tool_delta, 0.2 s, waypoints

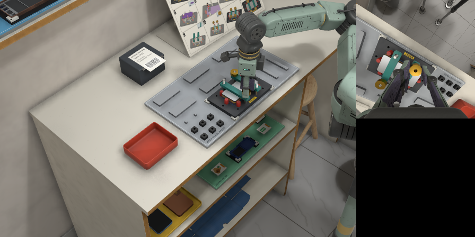R 165 1140 1179, 0 100 0, -23 0 -97, 27. Base. Camera 2080, -4 73 68, 100 5 0

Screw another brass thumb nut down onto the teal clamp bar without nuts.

R500500507500500500494 B500500500
